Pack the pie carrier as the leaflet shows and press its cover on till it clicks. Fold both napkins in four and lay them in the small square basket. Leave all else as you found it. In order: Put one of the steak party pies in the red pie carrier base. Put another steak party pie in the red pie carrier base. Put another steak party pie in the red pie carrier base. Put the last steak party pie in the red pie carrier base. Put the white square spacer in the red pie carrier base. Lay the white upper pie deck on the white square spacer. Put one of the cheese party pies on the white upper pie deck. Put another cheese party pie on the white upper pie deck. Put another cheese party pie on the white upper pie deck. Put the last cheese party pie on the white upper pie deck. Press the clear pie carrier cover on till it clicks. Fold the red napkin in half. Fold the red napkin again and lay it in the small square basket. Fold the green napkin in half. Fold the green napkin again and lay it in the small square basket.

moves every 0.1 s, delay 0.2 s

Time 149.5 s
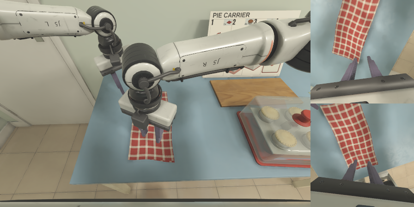C552 R498601296504600499588496453040e568526304 L471602348510599503415510449040e409518297 E500552

R514500515501518502504 L500499486496483502503
R511501515501517500500 L502500485497483502500
R509502515500518500506 L502501485498482502505
R508503515500518500500 L502501486499482501500
R507503516500518500500 L504502486499482501503
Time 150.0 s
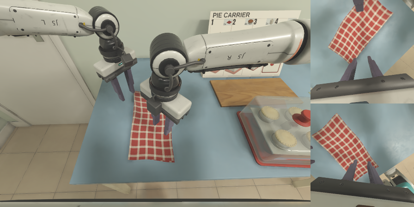C552 R505601304500600500568500427040e580526302 L471601340505600501436503423045e410514296 E500552

R505503516500518500500 L505503486499482501500e503491498
R505504516500518500505 L505504485499482501500
R505505517500518500500 L506504484499483501500
R504505517501517500500 L506505485499483501505
R503504516501517499500 L506505485499482501500
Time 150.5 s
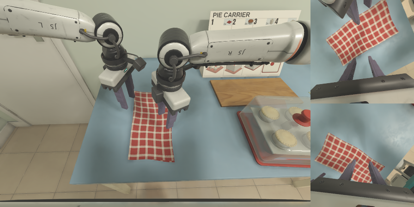C552 R509603313500600499539500408051e582527301 L473602332503600501466501406048e410510295 E500552

R503504515500517500503 L506504486500483501500
R503504513500514500500 L505504488500486501500
R503503511500511500500 L505503490499489501500
R502502508500508500500 L503502492499492501500
R501501505500506500500 L502502495500494500503
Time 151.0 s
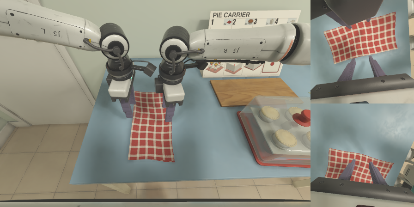C552 R511605321500600500510500400054e582529301 L476605324500600501495501400053e413508295 E500552

L501501498500497500500
L500500499
R500500500
hold
hold
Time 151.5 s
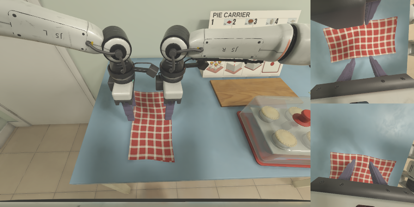C552 R511606323500600500503500400054e582529301 L477605322500600500502500400056e414507296 E500552

hold
R499508499 L503509500
R498517498 L506517500
R498521498e498507501 L508520499
R498520499 L507519500
R498515499 L505515500
R499510499 L503511500
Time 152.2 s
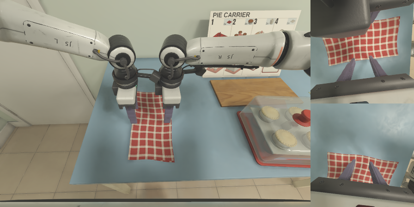C552 R510611323500600499503499400054e581532301 L479611322500600500502500400056e417510298 E500552

R500508500 L501508500
R500507500 L500507500
R500507500 L500507500
R500507500 L500507500500500500497
L500505500
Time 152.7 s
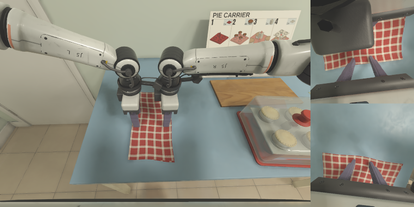C552 R510618322500600500503500400054e580535302 L481618322500600500502500400056e419513299 E500552

hold
hold
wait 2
R500502500500500500490 L499502500500500500490
L499502500500500500490
hold
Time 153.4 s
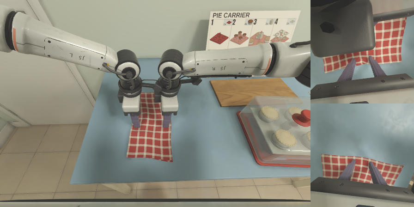C552 R510619322500600500503500400054e580535302 L481619322500600500502500400053e420514300 E500552

hold
hold
hold
R500502500500500500490 L499502500500500500490
L499502500500500500490
L499502500500500500490
